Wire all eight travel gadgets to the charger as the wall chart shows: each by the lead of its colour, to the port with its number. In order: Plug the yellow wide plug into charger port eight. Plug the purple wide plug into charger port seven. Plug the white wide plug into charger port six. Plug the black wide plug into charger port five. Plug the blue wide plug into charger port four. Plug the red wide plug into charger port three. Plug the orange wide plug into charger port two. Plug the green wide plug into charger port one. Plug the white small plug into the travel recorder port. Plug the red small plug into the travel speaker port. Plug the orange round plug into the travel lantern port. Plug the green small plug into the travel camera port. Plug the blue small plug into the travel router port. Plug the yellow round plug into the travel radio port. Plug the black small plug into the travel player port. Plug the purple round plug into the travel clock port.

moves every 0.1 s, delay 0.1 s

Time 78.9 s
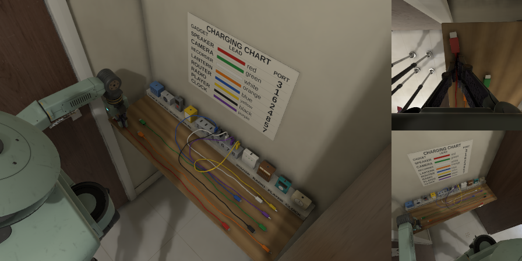C551 R419734446500600500572500569003e359672379

R513496495e503501504
R515500494
R511502496
R505501498
R501500500500500500519
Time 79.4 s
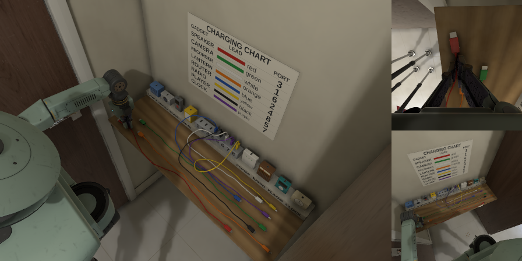C551 R426734444499600500572500569003e361672381

R500500500
hold
hold
hold
hold
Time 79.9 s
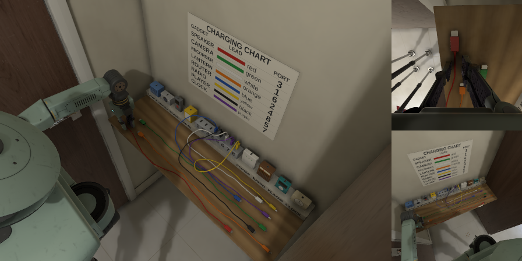C551 R426734444499600500572500569022e361672381

R498496501
R495488504
R491484507
R486487510
R488492508
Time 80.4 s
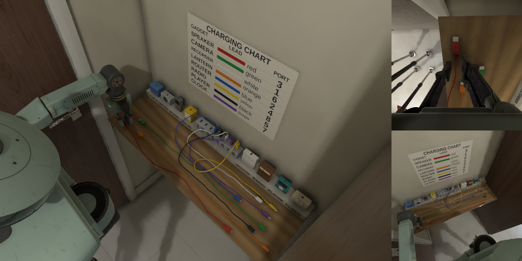C551 R423729446499600500572500569022e361670380

R494496504
R499499501
hold
hold
R499509502500499500500
R499516503500498499500
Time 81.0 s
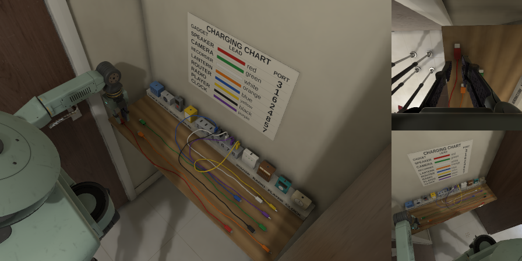C551 R420727448499600500572500569022e361670380

R500517502
R500514500
R500508500
R500503500500500500491
hold
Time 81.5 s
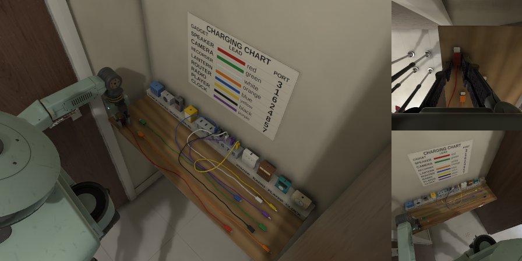C551 R420735448500600500571500571022e360673380

hold
R500500500
R500498500
R502490500500502500496
R505483501500506500500
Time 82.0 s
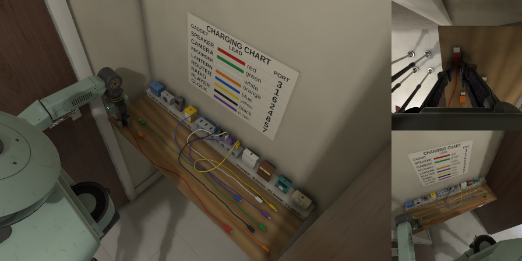C551 R420734448500600500571500571015e360673380

R515486503499518500500
R523494504498530500500
R527498506498536501500
R527499507498538501500
R526499509498538500500
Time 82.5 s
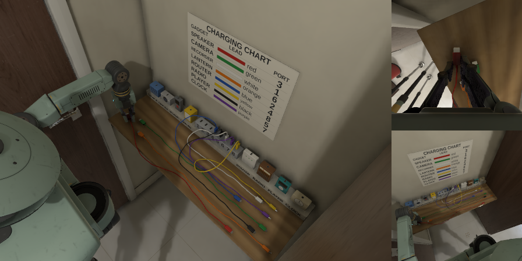C551 R429729450499600498593501537015e366673387

R525499511498539500500
R525499512498539500500
R526500514498538500500
R527500516498538500500
R527500517498536500500
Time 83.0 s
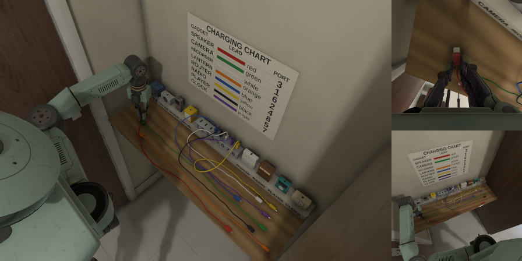C551 R443728457496600495594501465015e379676398

R523504515499526500500
R517507511500516500500
R508505506500507500500
R502502502
hold
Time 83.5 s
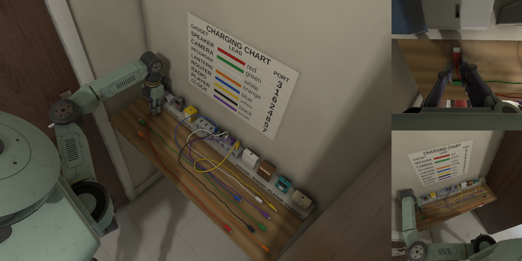C551 R453730464494600494571500430015e392678405

hold
R504501503500501500500
R507502506
R507502506
R505501505
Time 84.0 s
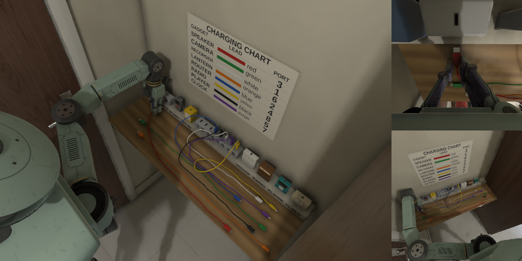C551 R455731465494600494571500429015e394679406

R503498504
R502496502
R502494501501500499500
R503492501502500498500
R503490502
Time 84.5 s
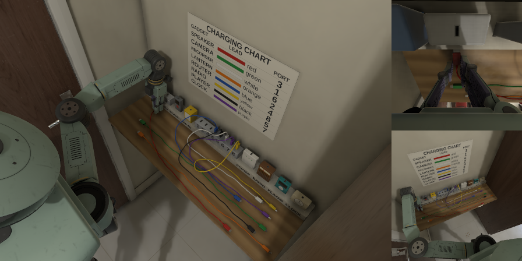C551 R456730466493600494571500429015e396678407

R504490503502500497500
R505490504504500496500
R506489505505500495500
R507491506506500494505
R507494506506500493500
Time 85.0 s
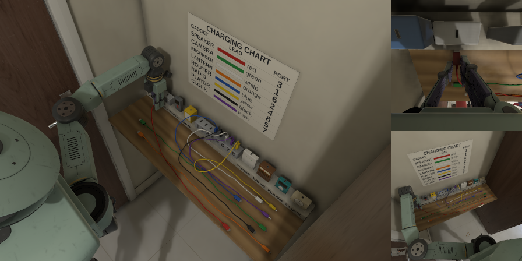C551 R457725468498600499571500429016e394676406

R505496504504500495500
R501497501502501498490
R496490495500502500500
R493479488499505501500
R499469481498516504500
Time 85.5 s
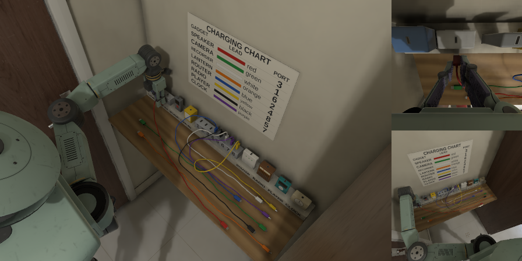C551 R458721468504600504570500428015e391676405

R510464477497529507500
R525472474497537508500
R536479473498541507500
R542484475499541507500
R545484476499542507500
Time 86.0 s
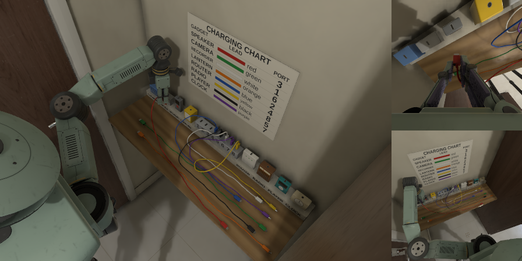C551 R467706456494600501522502402015e399667405

R548488475500542508500
R551493474502541509500
R554499472505539510500
R552505472507535510500
R551510470508524505500
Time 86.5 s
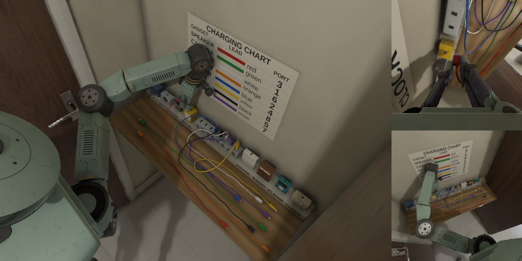C551 R491701444483598511453501412015e422662408

R547513471507512499500e531506501
R531516480503504497500e519509502
R516517490501501498500
R506511497
R502503500500500499500
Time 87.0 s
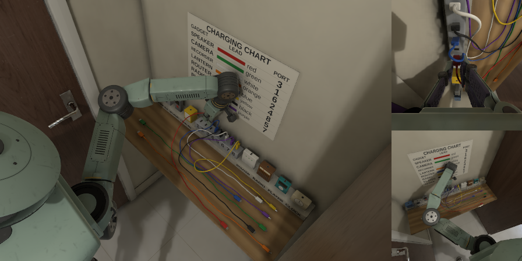C551 R515708430483595527428507431015e436664408

R500500500
hold
hold
hold
R500503500501500502500
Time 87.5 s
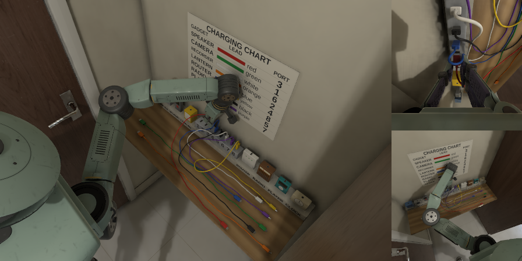C551 R515709430484595527428507431015e436664408

R500506500502500503500
R500505500
R501504500
R500504500
R500504500
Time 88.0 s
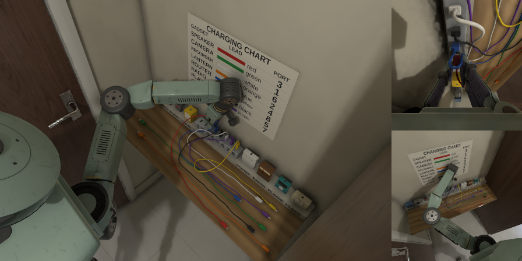C551 R515711430481594529428507431015e437664408

R500504500
R500506501
R500510501
R500514502
R499515502
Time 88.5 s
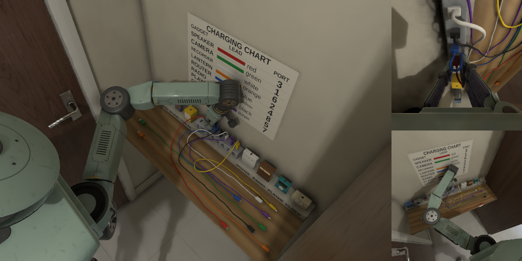C551 R515713430482594529428507431015e437665408

R499514503
R500515502
R500516501
R500516502
R499515502
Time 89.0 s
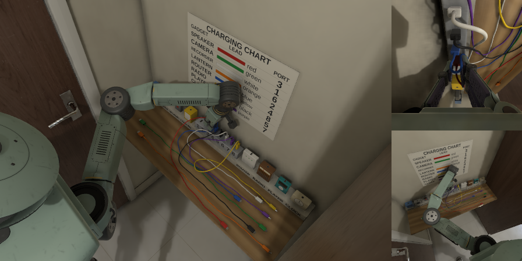C551 R515714430482594530428508432015e437666409

R499509502499499501500
R499503501
R499502501
hold
hold
R499502501500500501510
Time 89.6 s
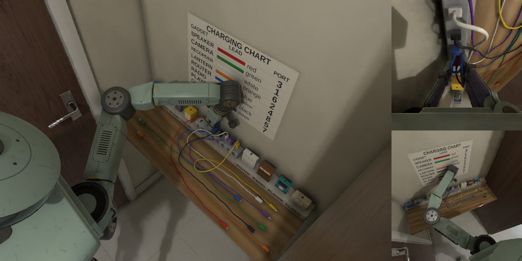C551 R516714430481594529428507431015e437666409

R499502500500500501509
hold
R500500500
R501493498
R502482494500499499500
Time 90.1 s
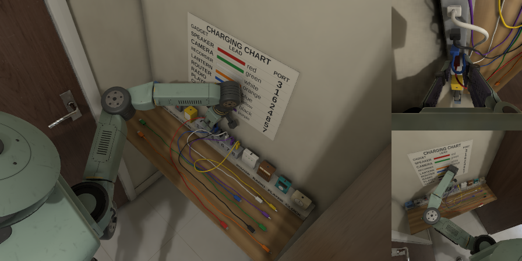C551 R515715430481594529428506431024e437666409

R499472490498494495500
R493465488494486488500
R485464489491478482500
R479468492490472479500
R474476495491467480500
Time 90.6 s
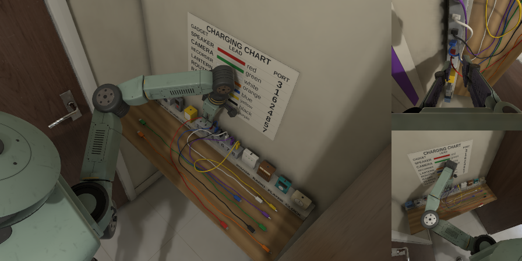C551 R513699425492598519444512418024e430661407

R470486497492463485500
R467493498494461490500
R465498499495460494500
R465501500496459496500
R466502501496459497500e467496488
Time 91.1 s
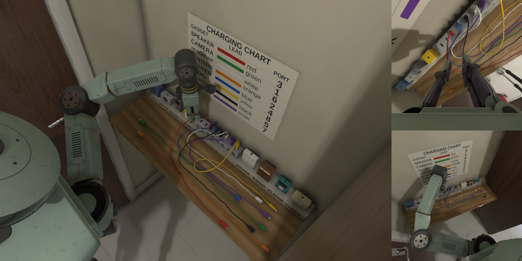C551 R496692423509599510513508401024e406660404

R467501500496460497500
R466502500495459497500
R465503501495458497500e471503488
R465505503496459498500e473508490
R465509505496459499497e473504487
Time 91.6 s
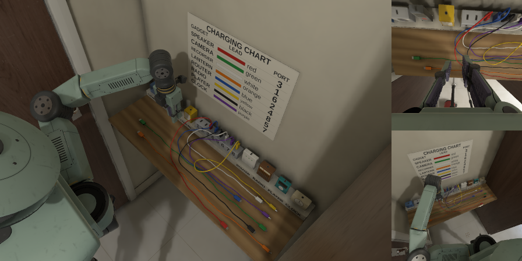C551 R477693423509599509579498439024e388659396

R465512506496458499500e475505487
R466515507496459500500e479511491
R467518509495459501500e481508490
R469520510495459501500e484501488
R469523510495458502500
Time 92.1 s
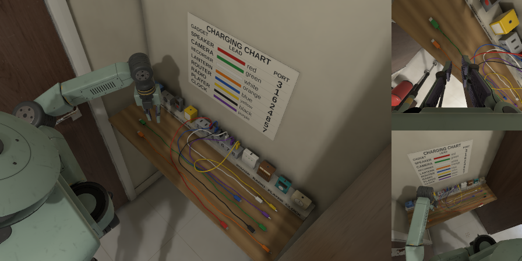C551 R458700426504600506599495513021e375663390

R471531510496463502500
R475542509497469501500
R484543505498479501500
R493535502499490500500
R498522500500497500500
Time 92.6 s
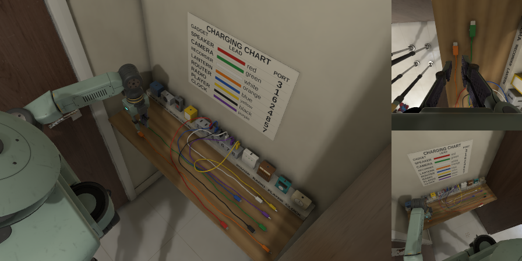C551 R444719431500600500572500569021e367666384

hold
R500501500
hold
hold
R501508499
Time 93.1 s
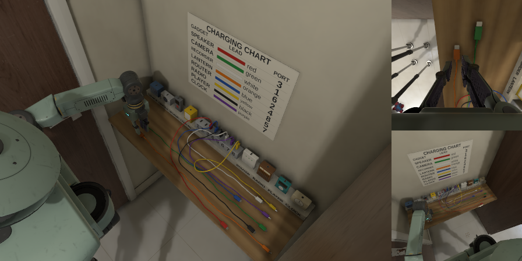C551 R444724431500600500570500571021e366668385

R501516499500501500500
R501518499
R501516499
R501512499500501500500
R500510500
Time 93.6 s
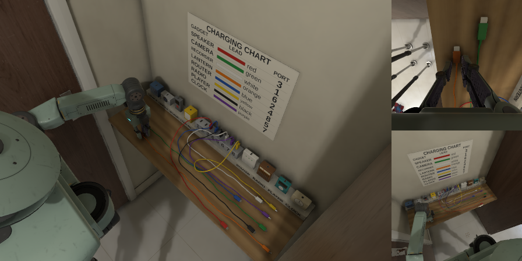C551 R444732430500600500571500570021e366671386

R500507500
R500502500500500499492
hold
hold
hold
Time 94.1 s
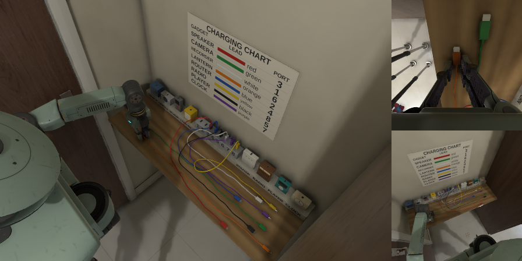C551 R444734430501600500572500570016e365673386

R500498500500500500495
R502490500500502500500
R505483500500506500500
R513486501499518500500
R521494502498530501500
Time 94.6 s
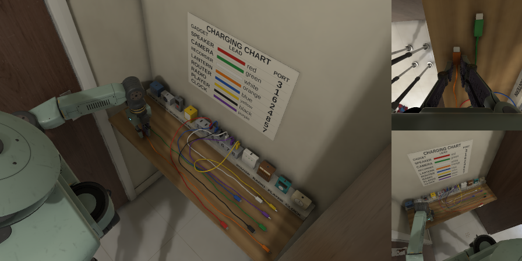C551 R446730430501600500577500564015e366671386

R525499504498535501500e521511522
R525499505498538500500
R523499506498538500500
R523499507498538500500
R523500509498537500500
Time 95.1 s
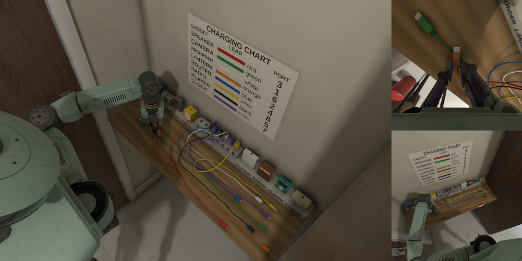C551 R459728433498600496600502500015e377675397

R523500512498538499500
R524499514498538500500
R525500514498535500500e530494512
R522504513499527500500e525491508
R516507510500516500500
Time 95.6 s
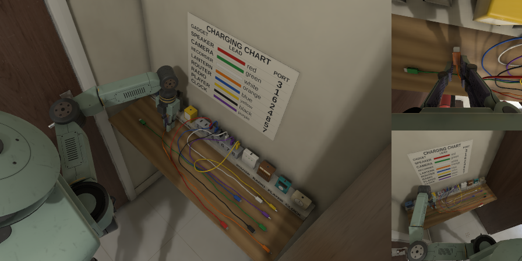C551 R472729440494600493578500437015e393677406

R508505506500507499500
R502502502500502499500
hold
hold
hold
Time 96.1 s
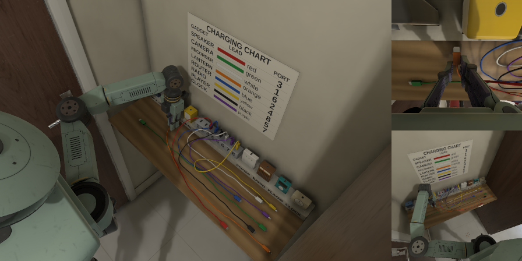C551 R475730442494600494571500429015e397677407

R503501503
R506502505500500501500
R506502506
R506501505
R503498503
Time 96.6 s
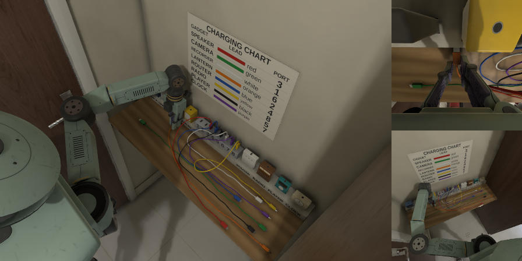C551 R477731444493600494571500430015e400677408

R502496502
R502494502501500499500
R502492502
R503490503502500498500
R504489503503500497500
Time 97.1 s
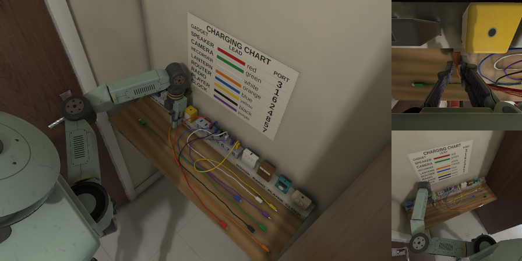C551 R477729445493600494571500429015e401676409

R505489504504500495500
R506489505505500494500
R507491506506500494500
R507493506507500494500
R504496504504500495500
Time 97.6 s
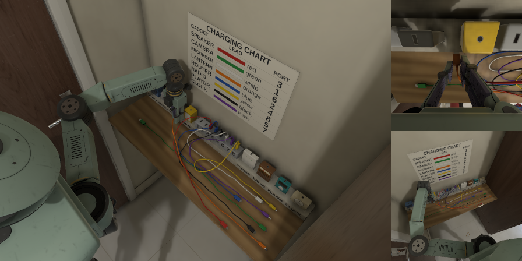C551 R480724447501600502571501429016e399674407

R501496501501500498490
R496489495500502500500
R492479490500505501500
R493470488498516504500
R497464490496528507500
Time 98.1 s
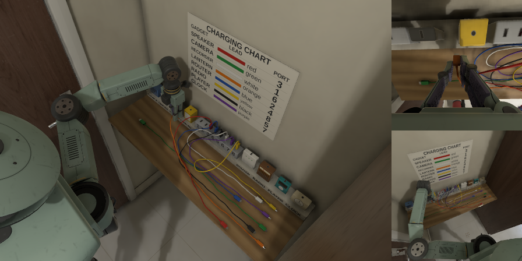C551 R478717445503600504566501425015e396672406

R504469496496537508500
R508477502498541507500
R511482506499541506500
R514483507500542507500
R520487504501542508500
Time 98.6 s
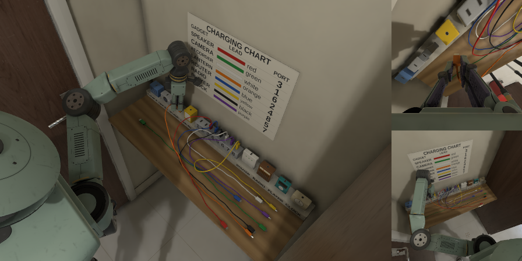C551 R482702445491600501500501400015e407666407

R525493500503541509500
R532501494505540511500
R538508487507537511500
R543512478508525506500
R542514475507512499500
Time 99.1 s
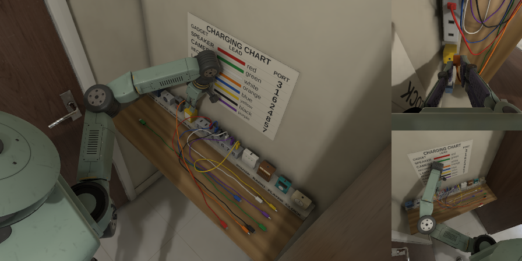C551 R499702442479596520433501426015e425663408

R530516481504505497500
R516517490
R506511496
R502504498500500499500
hold
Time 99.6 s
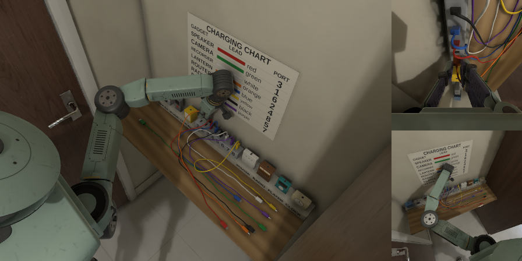C551 R510709435483595527428506431015e432665409

hold
R501503501502500502500
R501505501504500504500
R501505500504500503500
R500504500
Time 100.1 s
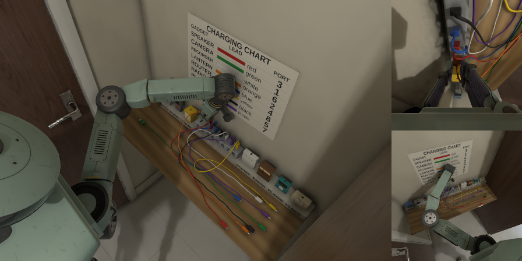C551 R511710435480593530428507431015e433665409

R500504500
R500504500
R500505500
R500507501
R500511501
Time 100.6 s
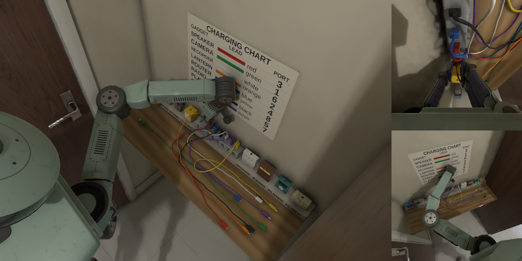C551 R511712435480593532428508431015e434665409

R500515502499500501500
R500517503
R499515503
R499515502
R500516502
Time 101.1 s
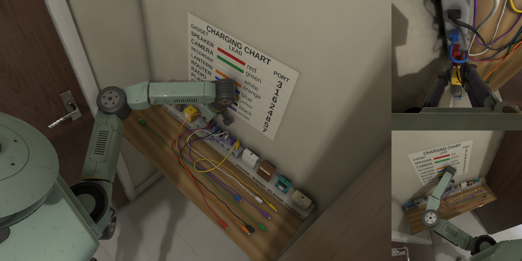C551 R511714435479592532428508432015e434666409

hold
R499514503
R499509502
R499503501
R499502501
